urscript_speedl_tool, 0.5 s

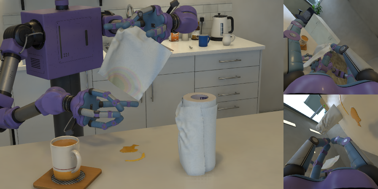R -89 486 1387, 88 3 -48, 47 9 88, 134, tips 0 -15 179, 15 0 179, 0 138 162, -15 0 179. L -52 223 1470, -78 3 -63, -2 -100 -2, 0, tips 0 13 183, 115 0 177, 3 -1 180, -116 0 177. Camera 1633, -1 29 96, 100 2 0

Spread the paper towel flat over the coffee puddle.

speedl(in_tool([0.002, 0.000, 0.000, 0.00, 0.00, 0.00]), a=5) # right
rq_move(81) # right
set_thumb([0.000, 0.000, 0.000]) # right
set_index([0.000, 0.000, 0.000]) # right
set_middle([0.000, 0.000, 0.000]) # right
set_ring([0.000, 0.000, 0.000]) # right
speedl(in_tool([0.000, 0.000, 0.002, 0.00, 0.00, 0.00]), a=5) # left
rq_move(255) # left
set_thumb([0.000, 0.000, 0.000]) # left
set_index([0.000, 0.000, 0.000]) # left
set_middle([0.000, 0.000, 0.000]) # left
set_ring([0.000, 0.000, 0.000]) # left
